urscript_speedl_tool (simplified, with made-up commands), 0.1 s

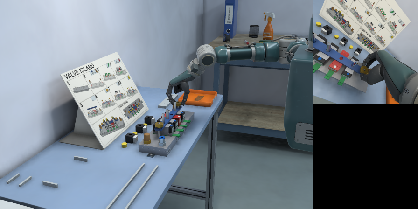R 82 461 1300, -1 100 0, -93 -1 36, 23, tips 15 28 124, 24 65 125, 7 66 125, -10 43 56, -22 42 51. Base. Camera 556, 0 34 94, 100 1 0

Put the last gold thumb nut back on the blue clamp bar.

speedl(in_tool([0.000, 0.000, 0.000, 0.00, 0.00, 0.00]), a=5)
rq_move(180)
set_thumb([0.000, 0.000, 0.000])
set_index([0.000, 0.000, 0.000])
set_middle([0.000, 0.000, 0.000])
set_ring([0.000, 0.000, 0.000])
set_little([0.000, 0.000, 0.000])
set_base([0.000, 0.000, 0.00])
